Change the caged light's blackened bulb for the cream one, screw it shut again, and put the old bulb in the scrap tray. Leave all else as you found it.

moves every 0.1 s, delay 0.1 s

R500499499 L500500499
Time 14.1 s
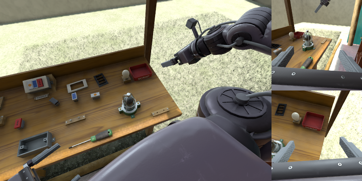C553 R541592364463575555577491563110e612536266 L447610266570511571570509430110e393557151 E459553

E509501
L501499499 E533503
L501499499 E566506
E598509
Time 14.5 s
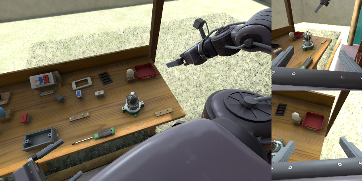C553 R551592360467575558582491557110e614536258 L450610270575511565565509424110e387557160 E464553

E620511
E630512
E625511
E605510
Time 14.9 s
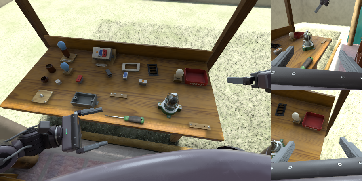C556 R608591319500575567599491510110e613535198 L476609289597511520519509402110e367556224 E493556

E572507
hold
hold
hold
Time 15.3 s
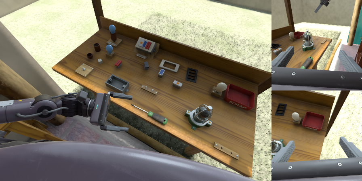C558 R630590282520575563597491479110e598534165 L495609294599511490489509401110e371555265 E511557

hold
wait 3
R500498499 L499498499
R500495499e500496500 L499495499e500496500
R500490499e500490500 L500490499e500491500
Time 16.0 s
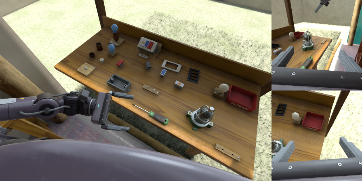C558 R630590280521575563597491478110e597534164 L495608294599511489488509401110e372554266 E511557

R499485499e500485500 L500485499e500486500
R499481499e500483500 L499481500e500482500
R499478499e500483500 L499479499e500480500
R500480499e500483500 L500480499e500481500
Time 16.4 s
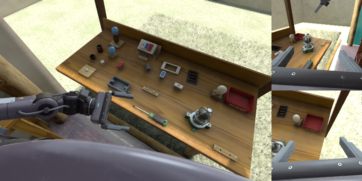C558 R630589280521575563597491478110e597533164 L495607294599511489488509401110e372553266 E511557

R500482499e500483500 L500482499e500483500
R499485499e500485500 L499485499e501486499
R499485499e500485500 L499485499e501485499
R499483499e500484500 L499484499e500484500
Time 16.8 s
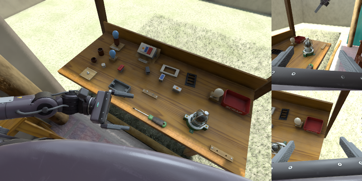C558 R630588280521575563597491478110e597534164 L495606294599511489488509401110e371553266 E511557

R500484499e500485500 L500484500e501484501
R500484499e501485500 L500484499e500485500
R500482499e500484500 L500482499e501483500
R499483499e500483500 L499484498e500484500
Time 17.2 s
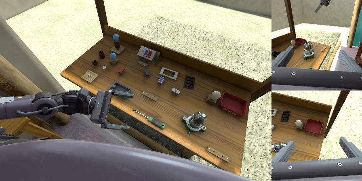C558 R630588280521575563597491478110e597534164 L495606294599511489488509401110e372553266 E511557

R499485498e500484500 L499485499e500486500
R499484499e501484500 L499484499e500485500
R500482499e501482500 L499482499e500483500
R500480499e500480500 L500480499e500481500
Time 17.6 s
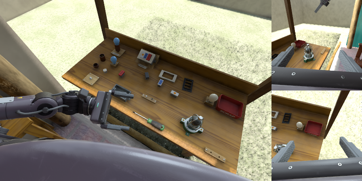C558 R630588280521575563597491478110e597534164 L495607294599511489488509401110e372554266 E511557

R499481499e500482500 L500482499e500483500
R499483499e500483500 L499483500e500484500
R499484499e501484500 L499484499e500485500
R500481499e501482500 L499481499e500482500
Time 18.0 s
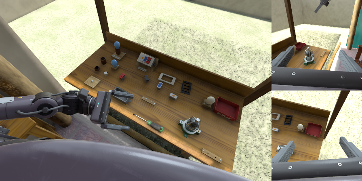C558 R630588280521575563597491478110e597533164 L495606294599511489488509401110e372553266 E511557

R500479499e500480500 L500480499e500480500
R499480499e500481500 L500481499e500481500
R499482499e500482500 L499481499e500482500
R499483499e500484500 L499483499e500483500
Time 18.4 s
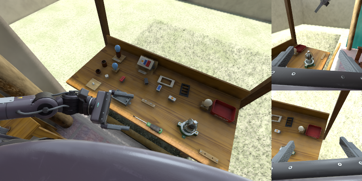C558 R630588280521575563597491478110e597533164 L495606294599511489488509401110e371552266 E511557

R500484499e501485500 L500484499e500485500
R500482499e501483500 L500483499e500484500
R499482499e500481500 L499483499e500483500
R499485498e500483500 L499485499e500485500
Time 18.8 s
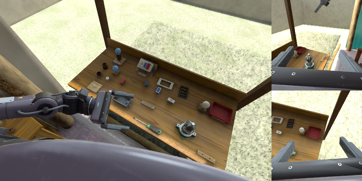C558 R630588280521575563597491478110e597534164 L495607294599511489488509401110e372554266 E511557

R499489498e501485500 L499489499e500489500
R499494499e501491500 L499494499
hold
L500499499
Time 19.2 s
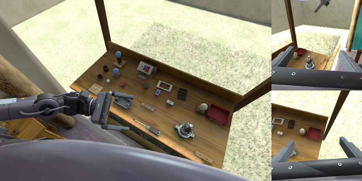C558 R630591280521575563597491478110e597535164 L495609294599511489488509401110e372556266 E511557

R500498499
hold
hold
B497503495
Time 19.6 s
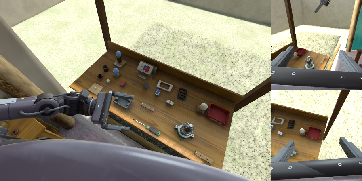C558 R630591280521575563597491478110e597535164 L495609294599511489488509401110e372555266 E511557

B488509482
B477518465
B467527450
B461533440
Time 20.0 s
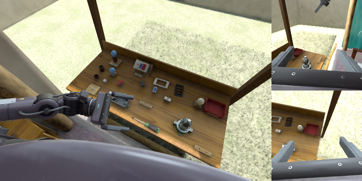C558 R629591279520575563597492478110e597534164 L494609293599511489488508401110e370555263 E511557

B459536436
B460535437
B464531443
B471524454
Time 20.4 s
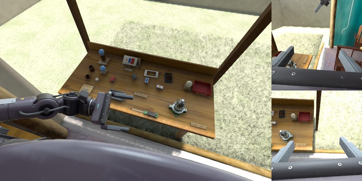C557 R630590281521574564597491478110e601535170 L495608295599511489488509401110e374555267 E511557

B481516470
B493507487
hold
hold
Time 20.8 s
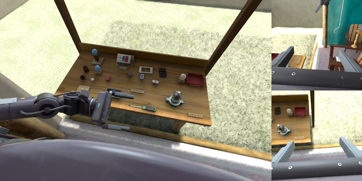C557 R631590281521574564597491478110e599535165 L496609295599510489488509401110e373556268 E511557

hold
hold
hold
hold
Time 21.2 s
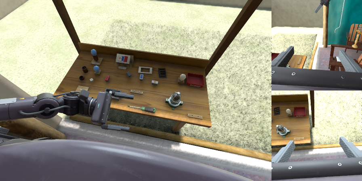C558 R630591280521575563597491478110e596534163 L495609294599511489488509401110e371555265 E511557

hold
hold
hold
R493506506499499503460 L501504502496499502460
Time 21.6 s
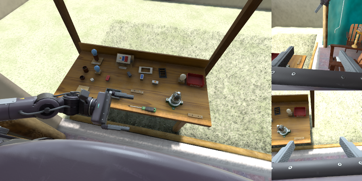C558 R630590280521575563597491478110e597535164 L495609294599511489488509401110e372555266 E511557

R484513512497498507460 L500508503492498504460
R476520519496497510460 L500511505489496506460
R470524525495496512500 L501515508487495508500
R467527527494496513500 L502516509486494509460
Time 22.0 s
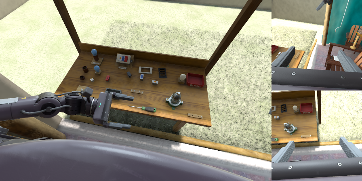C558 R622597287509579560598502482103e604534170 L496613296598517491492495400098e372557266 E511557

R467527528493496514466 L502516509485494508460
R467527527493496514500 L501517508485494508466
R466526526493496514500 L501517507485493508500
R466526526493496514500 L501516507485492508500
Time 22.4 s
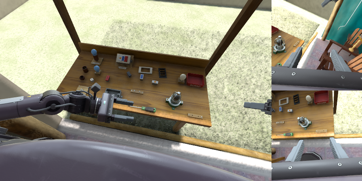C558 R606611301485585550596524487062e622540193 L497621301596529496505469405063e373563266 E511557

R466526526493496513500 L500516508485492508500
R466526526493496513500 L500516508486492508500
R466526527492496513500 L501516508486491507500
R467525527492496513500 L501517509486490507500
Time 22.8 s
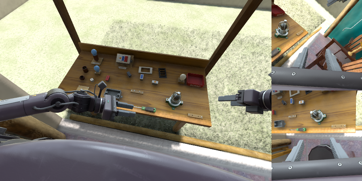C558 R593622312467586540591540489062e628547209 L497628304592539499519452414042e374567267 E511557

R467525526492496513500 L500516509486490507500
R467525526492496512500e495524550 L500516508486490507500
R467524526492496512500e491521552 L500516507487490507500
R469523525492497511500 L501516507487489506500
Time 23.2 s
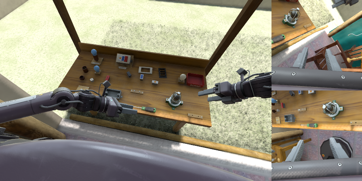C558 R579634324448581527582556488062e628559231 L498636308587549504538438431042e376573268 E511557

R471522523492497510500 L501516508487488506500
R477517518493497509500 L500516508487488506500
R484511512496498506500 L500516508488488506500
R492504505 L500516508488488506500
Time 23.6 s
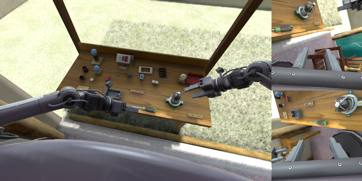C558 R567643334435575514573567485062e621568252 L498644312580559509556430456042e380581269 E511557

R497501499500500501500 L501516507488487506500
R500499498500500500500 L501515507489487505500
L501516508489487505500
L500516508489486505500
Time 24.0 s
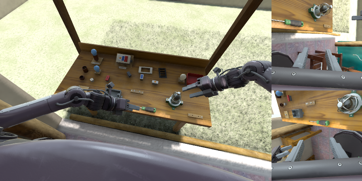C558 R566643335434574514573567485062e620568253 L499651317573567513568430481042e384587271 E511557

L500516509489485505500
L500516509490485505500
L501516508491485505500
L500516507491485505500
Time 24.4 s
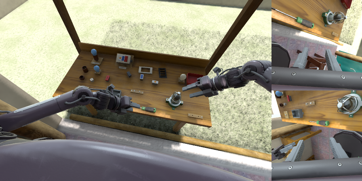C558 R566643335435574514573567484062e620568253 L499658320565574517574433505042e388592272 E511557

L500515507491485504500
L500515509491484504500
L500515509492484504500
L500515508492484504500
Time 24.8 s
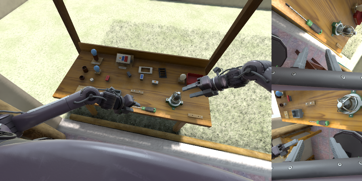C558 R566643335435574514573567485062e620568253 L500665325556581520574441532042e394598273 E511557

L500515508493484503500
L500515508493483503500
L499516507493483504500
L500515508494483503500
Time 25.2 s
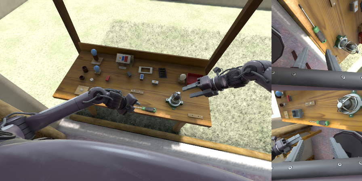C558 R566643335435574514573567485062e620568253 L500672328545586524565450557042e400603274 E511557

L500515509495483503500
L499515508495483503500
L499515508496482503500
L500515508496482503500
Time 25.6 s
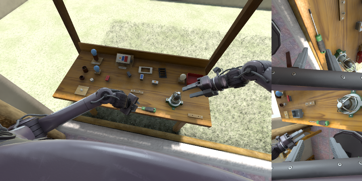C558 R566643335435574514573567485062e620568253 L500679333535590527550458576042e407608274 E511557

L500515508496483503500
L499514508497483502500
L499513507498484502500
L499510505498487502500
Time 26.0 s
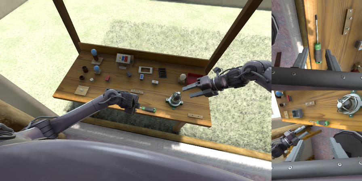C558 R566643335435574514573567485062e620568253 L500687337522593530526465590042e416613274 E511557

L500507504499490501500
hold
hold
hold
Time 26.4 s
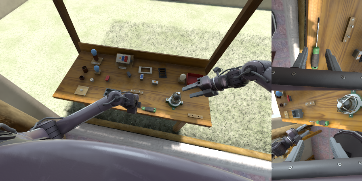C558 R566643335435574514573567485062e620568253 L500689338518593531518466592042e419614274 E511557

R499499499
hold
L499500499
R498499498
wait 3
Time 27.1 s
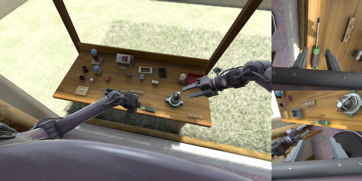C558 R566643335435574514573567485062e620568253 L500689338518593531519466592042e419614274 E511557

L500510503500499500482
L502521506500499500472
R499499499 L504526508
L505528509
